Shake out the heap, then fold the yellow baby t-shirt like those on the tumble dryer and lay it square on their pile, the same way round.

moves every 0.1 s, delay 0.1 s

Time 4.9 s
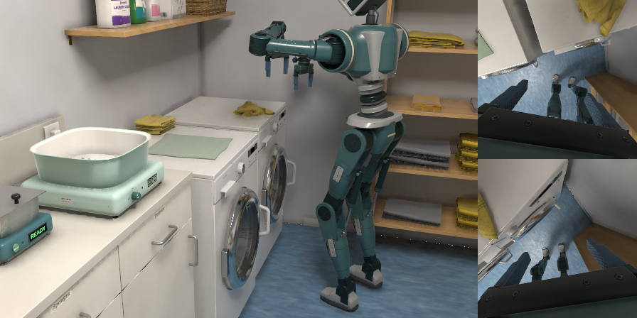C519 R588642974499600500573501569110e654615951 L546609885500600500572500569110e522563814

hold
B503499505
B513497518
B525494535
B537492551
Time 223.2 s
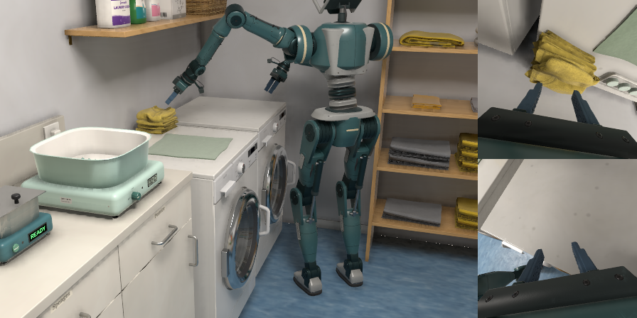C519 R539645965445582484471500596055e643610964 L418638868437577513485504401058e496537843

L500500497496504498500
hold
L501500500500500500500
hold
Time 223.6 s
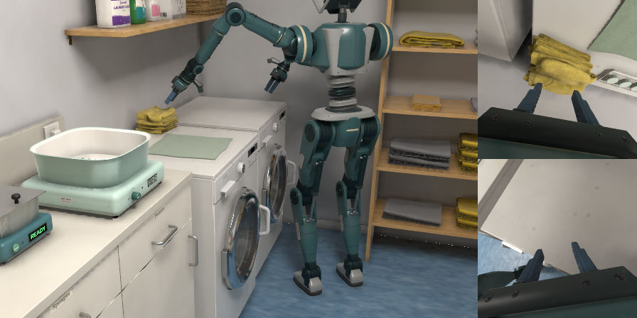C519 R539645965445582484471500596055e643610964 L418638867440579512480500402058e496535848

hold
L495501499500501501500
L489501499500502503503
L483501499501502504500
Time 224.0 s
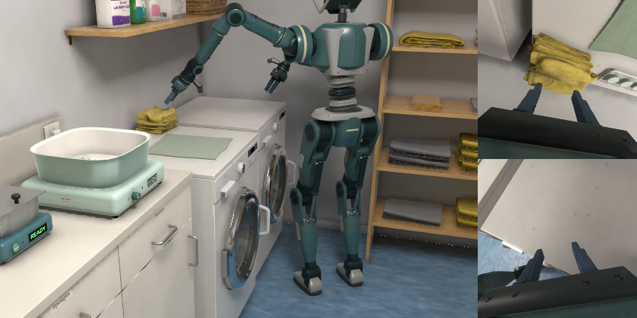C519 R539645965445582484471500596055e643610964 L417638867439578513479500402058e496536847

L479501498502503505500
L477501498502504506500
L477501499501504506500
L477502499501503506500
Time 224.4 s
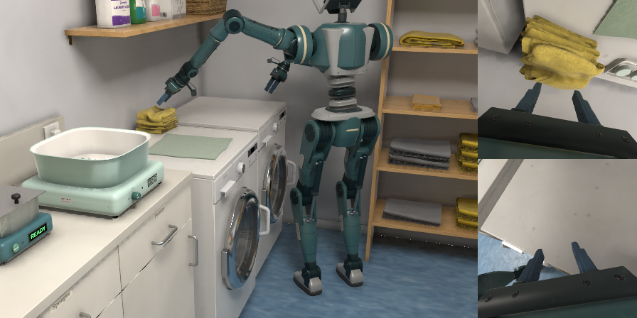C519 R539645965445582484471500596055e643610964 L408639866434573518474501403061e494543842

L477504499501502505500
L479508500
L482510501500501501500
L486510502
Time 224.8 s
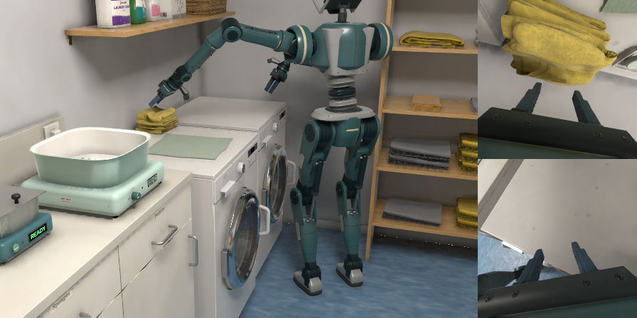C519 R539645965445582484471500596055e643610964 L399642866431570520472500404061e492551840

L489507502
L494503501
L498501500
hold
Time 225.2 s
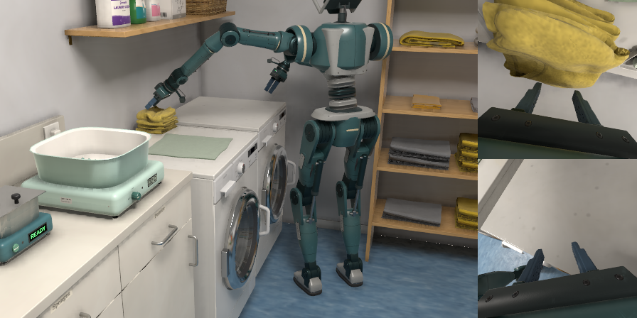C519 R539645965445582484471500596055e643610964 L395644867431569521471500404061e490557843

hold
L500501500
L500502500
L500503500
L500504500
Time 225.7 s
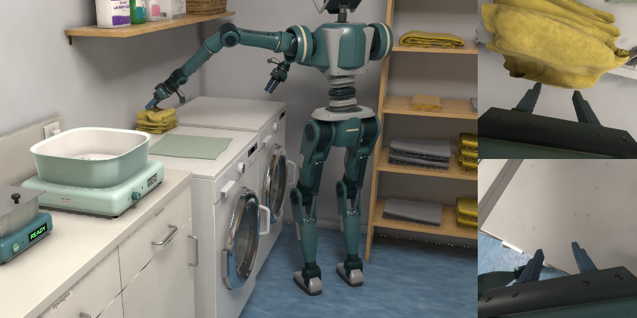C519 R539645965445582484471500596055e643610964 L395645867431569521471500404061e490557843

L500506500
L500506500
L500506500
L500506501
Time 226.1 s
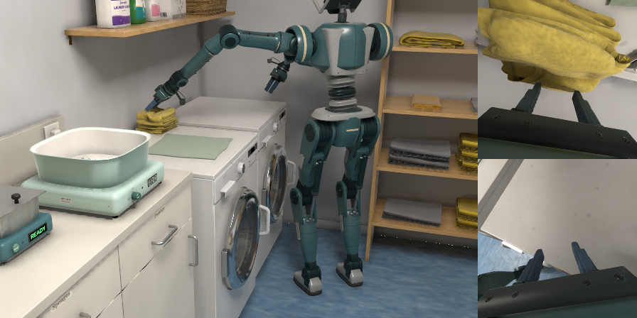C519 R539645965445582484471500596055e643610964 L395647866431569521471500404061e489559843

L500506500
L500506500
L500506500
L500506500
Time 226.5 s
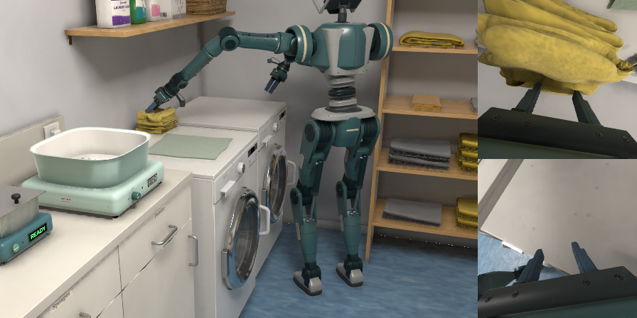C519 R539645965445582484471500596055e643610964 L395649867431569521471500404061e489561843

L500506500
L500506500
L500507500
L500507500
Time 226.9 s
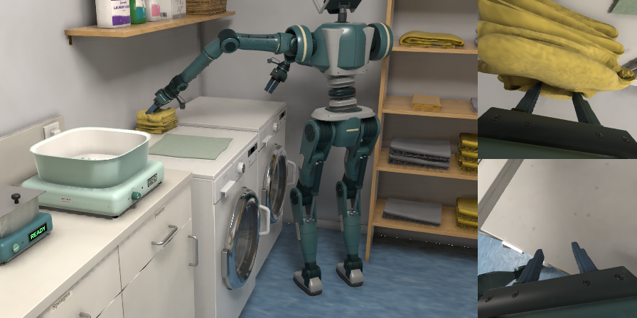C519 R539645965445582484471500596055e643610964 L395652867431569521471500404061e489563843

L500506501
L500506501
L500506500
L500505500
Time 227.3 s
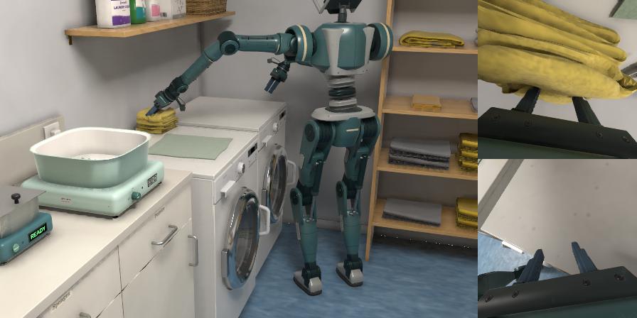C519 R539645965445582484471500596055e643610964 L395654867431569520471500404061e489566843

L500500500
hold
hold
hold
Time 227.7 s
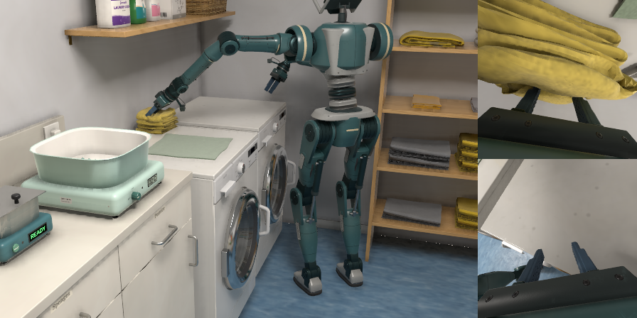C519 R539645965445582484471500596055e643610964 L395654867431569520471500404061e489566843

L500501500
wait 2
L500499500
L501495500
L501489500
L501485499
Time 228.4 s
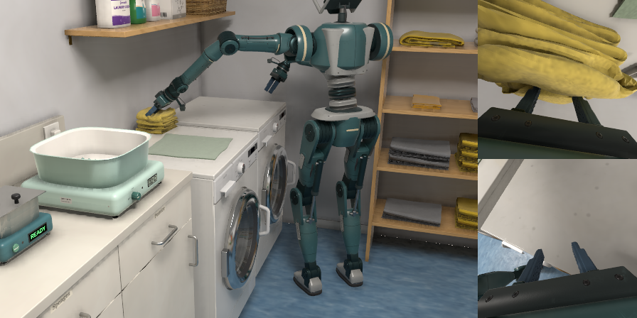C519 R539645965445582484471500596055e643610964 L395654867431569520471500404061e489565843

L499482500
L497483504501500499500
L494485507
L492487508
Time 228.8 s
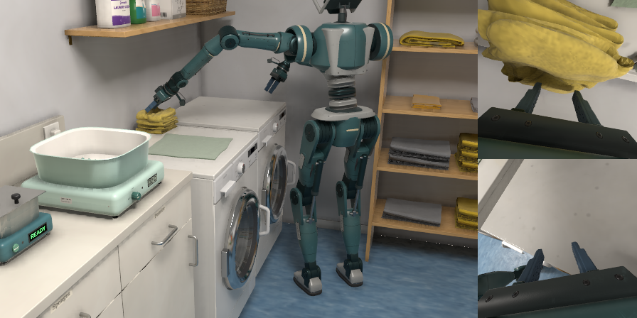C519 R539645965445582484471500596055e643610964 L395647867431570521471501404061e489559844

L491493510
L488499512
L489505511
L491505508
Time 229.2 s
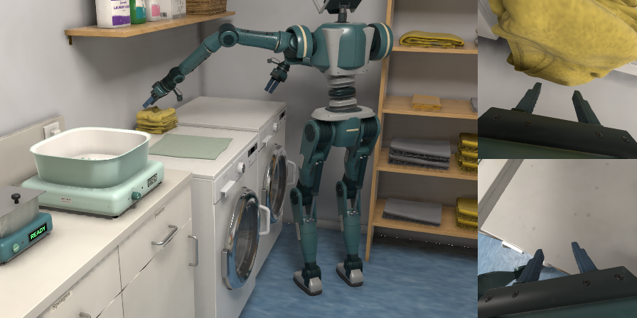C519 R539645965445582484471500596055e643610964 L390644871431570521472501404061e487560852

L495503505
L498501502
hold
hold
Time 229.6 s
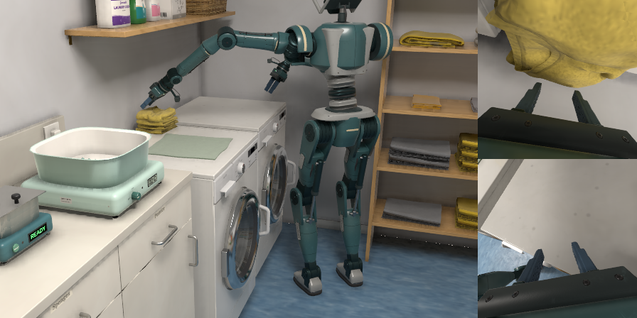C519 R539645965445582484471500596055e643610964 L388645873431570521472501404061e487562854

hold
hold
Le500502496
hold
L499500500e501503494
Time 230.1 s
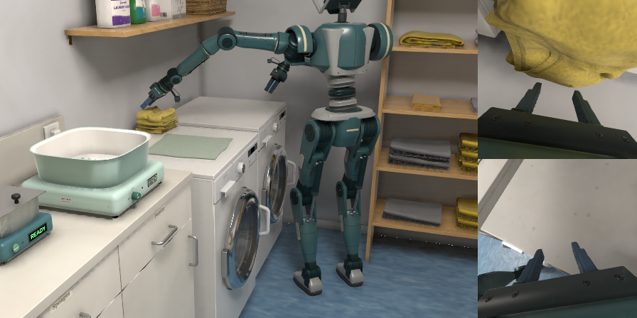C519 R539645965445582484471500596055e643611964 L389645873431570521472501404061e487562853

L499499500e501503493
Le501503493
hold
hold
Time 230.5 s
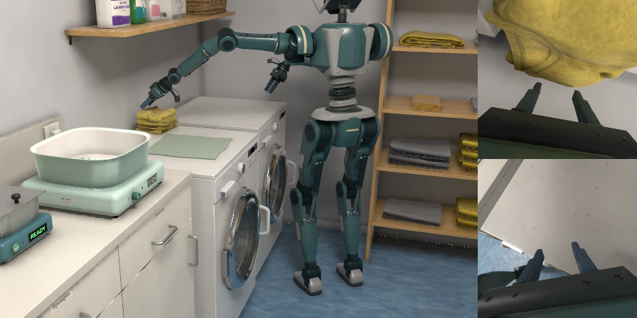C519 R539645965445582484471500596055e643611964 L388645872431570520472501404061e487563851

L500499501e501503493
hold
hold
L500500499500501500500e501505492
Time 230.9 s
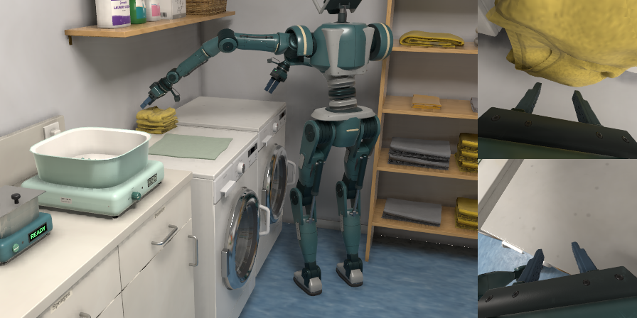C519 R539645965445582484471500596055e643611964 L388645873431570520472501404061e487564849

Le502506490
Le502506491
L500500499e502504493
L499501499e501505495
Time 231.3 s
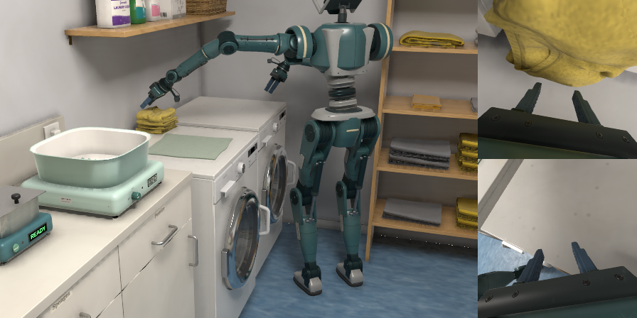C519 R539645965445582484471500596055e643611964 L388645873432570521471501404061e488566846

L500503499e501506496
L500505500
L500506501
L499506500
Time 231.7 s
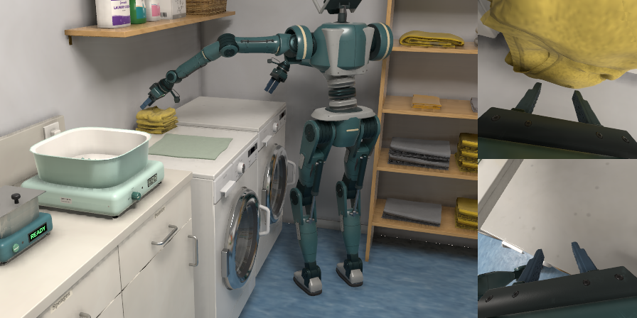C519 R539645965445582484471500596055e643611964 L388646873432570521471501404061e488568844

L499506500
L500506500
L500506500
L500505500
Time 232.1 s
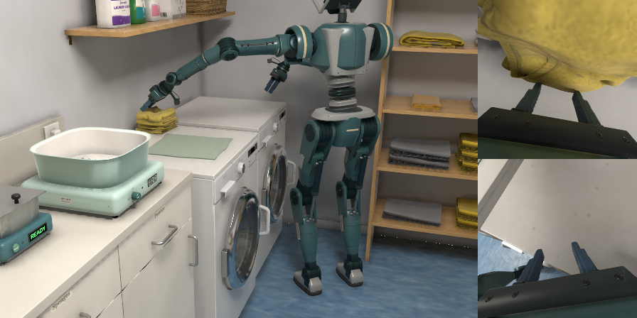C519 R539645965445582484471500596055e643610964 L388649873432570521471500404061e489573842

L499505500500500501500
L499505500
L500506500
L500506500
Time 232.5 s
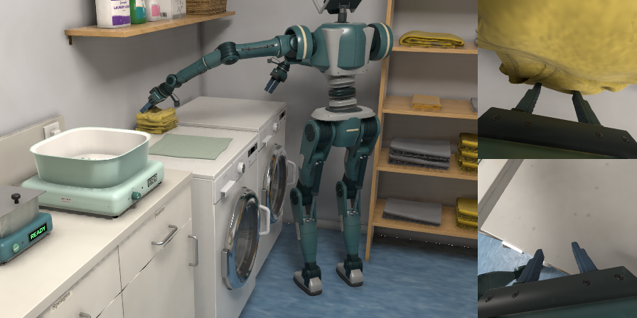C519 R539645965445582484471500596055e643611964 L388651873431569521471500404061e489576841

L500506500
L499506499
L499506499
L500506500
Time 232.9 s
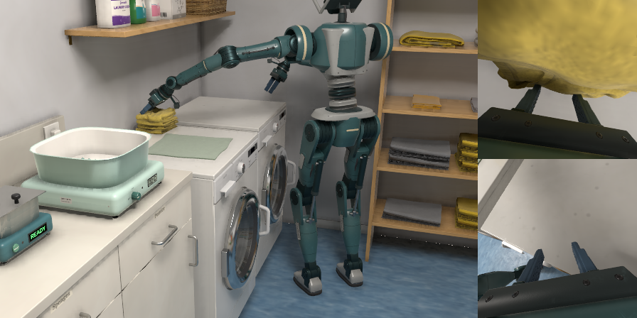C519 R539645965445582484471500596055e643611964 L388653873431569521471500404061e490581841

L500505500
hold
hold
L500500500
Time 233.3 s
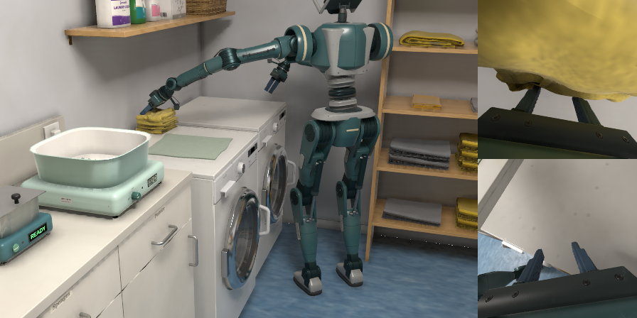C519 R539645965445582484471500596055e643611964 L388654873431569521471500404061e490583841

hold
hold
hold
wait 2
L501497500
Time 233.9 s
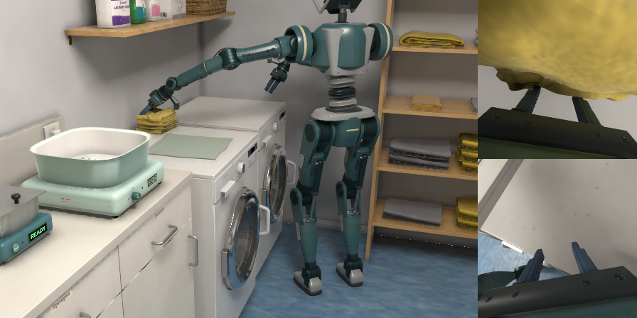C519 R539645965445582484471500596055e643611964 L388654873431569521471500404061e490583841

L501492500499500499500
L501485501499500498500
L503481503499500497504
L508480502499500495500
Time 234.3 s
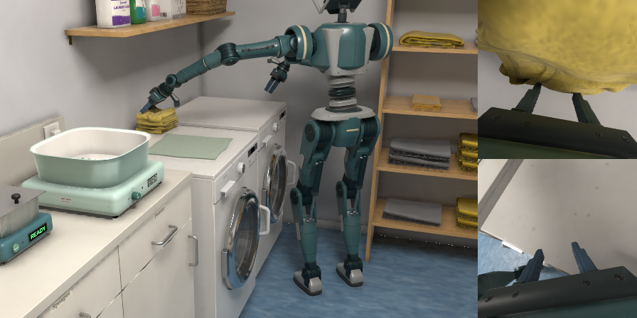C519 R539645965445582484471500596055e643611964 L388649873433571520471500404062e488573842

L513482498498500493506
L515485494498500492500
L518488494498500491500
L521494494497499491500
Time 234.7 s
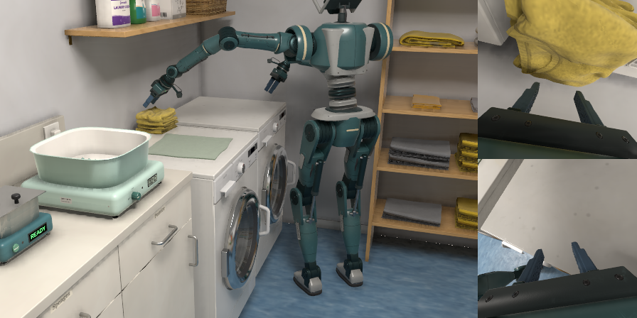C519 R539645965445582484471500596055e643611964 L394643872439577518471500404068e488561845

L523497494497499491503
L524500494497500491500
L524501495497500491500
L523505495498500492500
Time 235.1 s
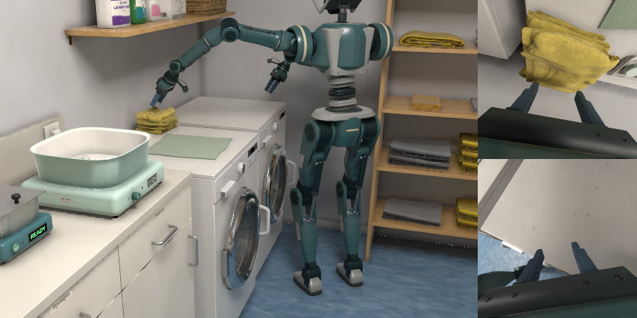C519 R539645965445582484471500596055e643611964 L403642870449585515471500404071e490552845

L521509495498500493500
L516510497499500495500
L512508498499500496500
L506504499
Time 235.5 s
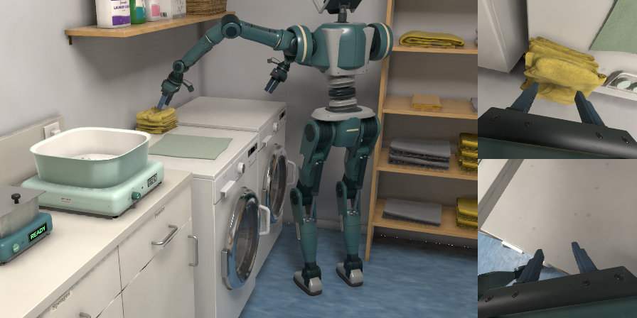C519 R539645965445582484471500596055e643611964 L411645868457589513472500404071e491548845

L502501499
hold
L500500500
hold
L500501500
L500503500
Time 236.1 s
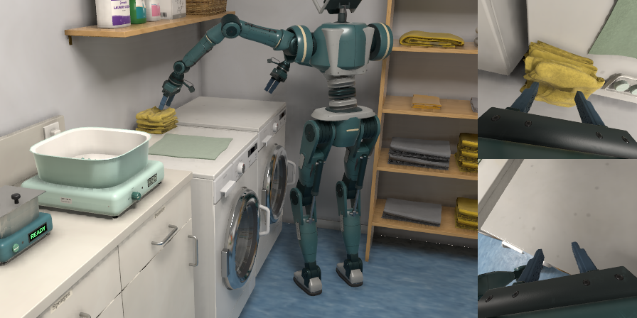C519 R539645965445582484471500596055e643611964 L412645868458590512471500404071e491548845

L500505500
L500506500
L500506500
L500506500
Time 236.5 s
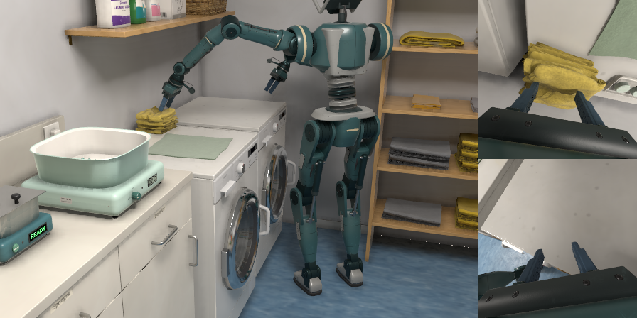C519 R539645965445582484471500596055e643611964 L412647868458590512471500404071e491549845

L500506500
L500506500
L500505500
L500505501
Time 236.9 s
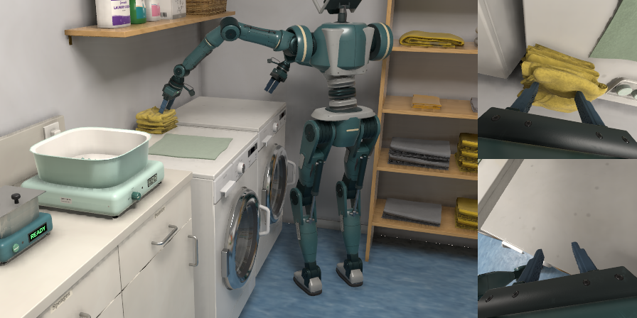C519 R539645965445582484471500596055e643611964 L412650868458590512471500404071e490551845

L500506501
L500507500
L500506500
L500506500
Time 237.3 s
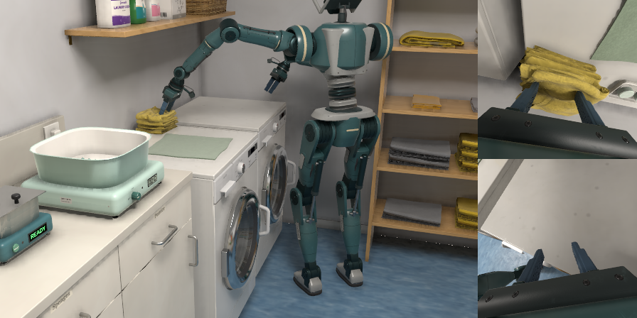C519 R539645965445582484471500596055e643611964 L412653868458590512471500404071e490553845

L500506500
L500507500
L500506500
L500505500
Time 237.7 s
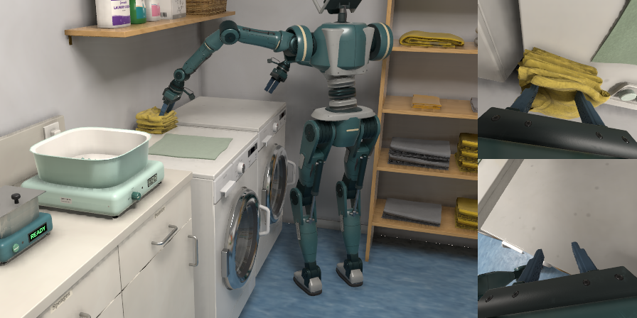C519 R539645965445582484471500596055e643611964 L412655868458590513472500404071e489555845

L500500500
hold
hold
hold
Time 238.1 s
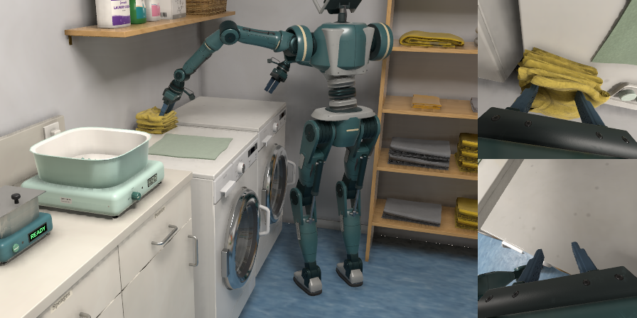C519 R539645965445582484471500596055e643611964 L412655868458590512472500404071e489555845

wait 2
L500496499500500500504
L501490499500500500508
L502482499
L503477500500500500509
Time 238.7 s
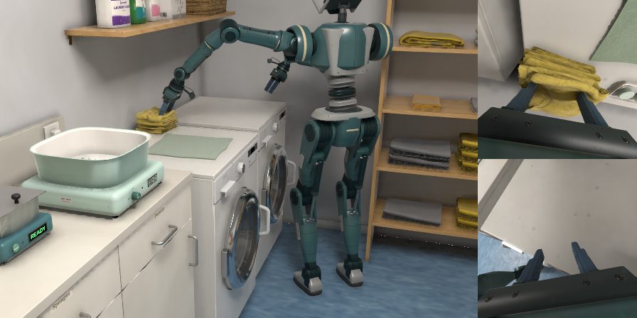C519 R539645965445582484471500596055e643611964 L412652868458590512471500404079e490553845

L506476500499500499500
L511479500499500497510
L515481500
L518483498500500498509
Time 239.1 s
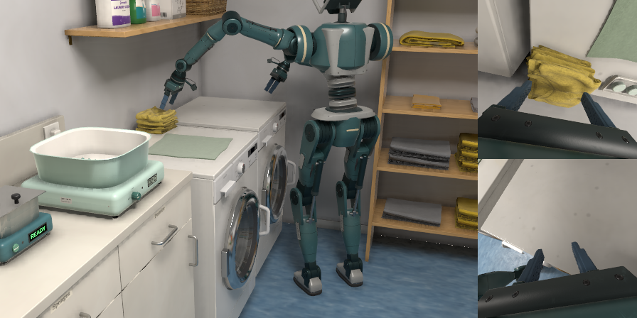C519 R539645965445582484471500596055e643611964 L416643868460591512471500404097e492544845

L520486497
L520489497500500499505
L518492498
L514494499
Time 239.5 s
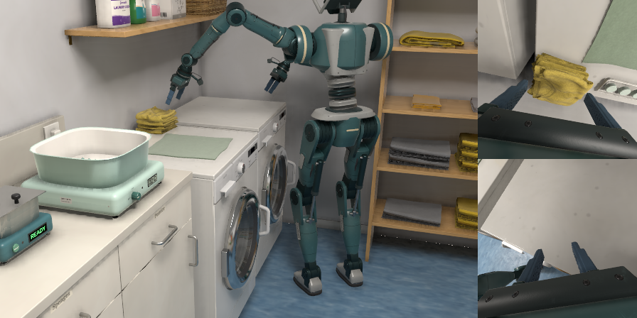C519 R539645965445582484471500596055e643611964 L424637867461591512471500404110e497535845

L507497499
hold
hold
hold
hold
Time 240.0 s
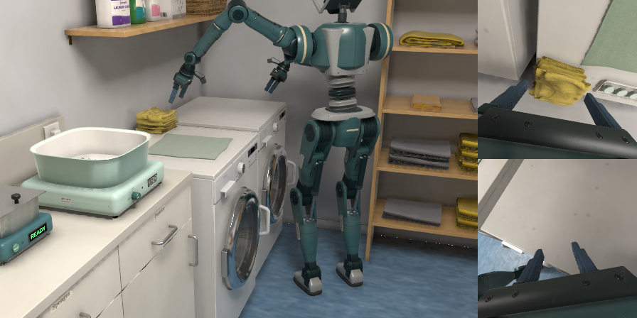C519 R539645965445582484471500596055e643611964 L426636866461591512471500404110e499532845

L508500503
L517499506501500501500
L528498510502500502500
L535498512503501502500
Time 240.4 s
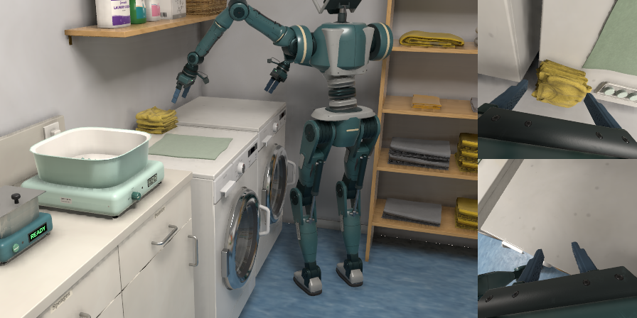C519 R539645965445582484471500596055e643611964 L431636868460591513471501404110e500529846

L539499513503501501500
L539499513503500501500
L538501516502500501500
L537503518502501501500
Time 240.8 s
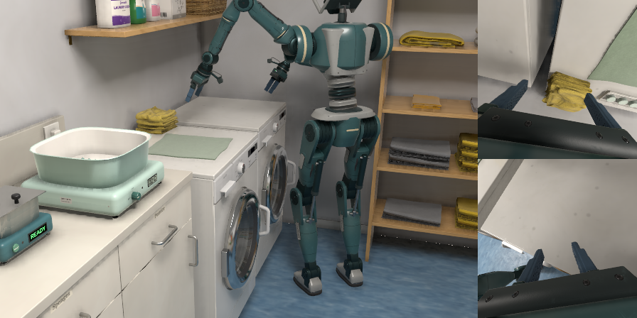C519 R539645965445582484471500596055e643611964 L447635873458589516471504404110e505521852

L537505520503501501500
L537506520503501501500
L536506520502501501500
L535506520502500501500
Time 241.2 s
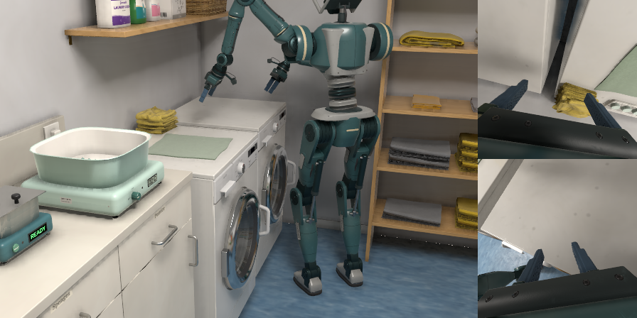C519 R539645965445582484471500596055e643611964 L462637882457588520470507405110e508516864

L528505516502500501500e501500517
L520503511e500501505
L511502506e499501499
hold
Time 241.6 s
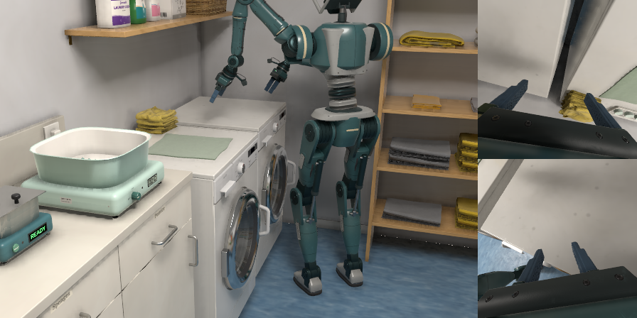C519 R539645965445582484471500596055e643610964 L473638888455587522470508405110e509516872

hold
hold
L500500500
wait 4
L500500500500500501500
hold
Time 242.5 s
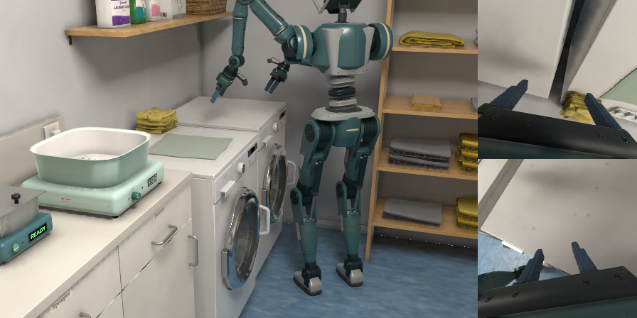C519 R539645965445582484471500596055e643610964 L473639888456587522470508405110e509516872

hold
hold
hold
hold
